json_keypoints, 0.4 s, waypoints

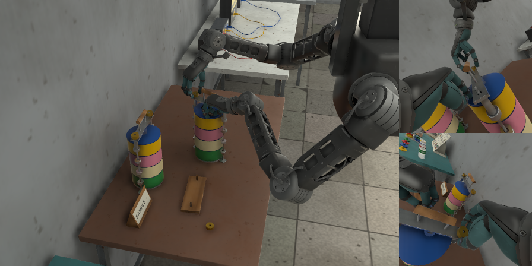R 569 -277 276, 0 -1 -100, 78 63 -1, 28, tips 15 25 125, 25 68 126, 6 68 125, -10 43 56. L 506 -174 238, 40 -26 -88, -75 46 -48, 0, tips 16 -50 119, 25 -53 127, 3 -45 122, -10 -41 61. Base. Camera 430 1193 1125, 7 -81 -58, -100 -8 -1
{"right": {"points": [568.9, -275.5, 396.5, 550.5, -291.7, 276.6, 587.6, -261.7, 276.3], "thumb": [15.2, 25.2, 125.0], "index": [24.5, 68.3, 126.0], "middle": [5.9, 67.6, 125.4], "ring": [-9.9, 43.3, 55.7]}, "left": {"points": [457.9, -143.0, 343.2, 498.2, -169.9, 232.9, 513.2, -179.0, 242.5], "thumb": [15.5, -50.3, 118.7], "index": [24.8, -53.4, 126.6], "middle": [3.1, -45.1, 121.9], "ring": [-10.3, -40.9, 60.6]}, "base": [0.0, 0.0, 0.000]}

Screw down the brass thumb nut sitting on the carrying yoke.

{"right": {"points": [567.7, -275.4, 395.0, 568.5, -299.9, 275.1, 567.4, -251.6, 274.9], "thumb": [15.0, 24.8, 125.0], "index": [24.6, 68.7, 126.0], "middle": [5.9, 67.9, 125.4], "ring": [-9.9, 40.1, 63.7]}, "left": {"points": [457.1, -145.3, 328.9, 495.1, -168.9, 217.2, 510.4, -178.1, 226.1], "thumb": [19.3, -74.8, 104.7], "index": [17.9, -30.9, 115.8], "middle": [3.7, -34.1, 114.3], "ring": [-10.4, -42.3, 57.4]}}
